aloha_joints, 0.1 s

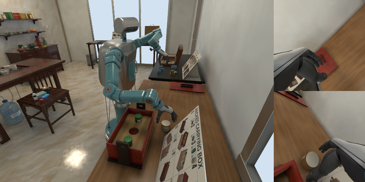R joints 26 53 2 80 71 -72 -35, 511 -491 77, 0 0 -100, 91 42 0, 88, tips 15 -5 125, 21 99 126, 4 98 125. L joints 124 38 -101 137 70 -84 99, 414 113 261, 0 0 -100, -100 2 0, 32, tips 15 -24 124, 21 -70 125, 4 -71 126. Torso joints 279. Base. Camera 542 -1210 664, -25 85 -47, 96 27 -3
[2.159, 0.672, -1.764, 2.385, 1.226, -1.464, 1.728, 0.33, 0.015, -0.024, 0.124, 0.021, -0.070, 0.125, 0.004, -0.071, 0.126, 0.449, 0.917, 0.036, 1.393, 1.232, -1.252, -0.618, 0.92, 0.015, -0.005, 0.125, 0.021, 0.099, 0.126, 0.004, 0.098, 0.125, 0.279, 0.000, 0.000, 0.000]

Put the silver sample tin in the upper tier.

[2.159, 0.672, -1.764, 2.385, 1.226, -1.464, 1.727, 0.33, 0.015, -0.023, 0.124, 0.021, -0.070, 0.125, 0.004, -0.071, 0.126, 0.447, 0.886, 0.014, 1.375, 1.213, -1.221, -0.636, 0.92, 0.015, -0.005, 0.125, 0.021, 0.099, 0.126, 0.004, 0.098, 0.125, 0.278, 0.000, 0.000, 0.000]
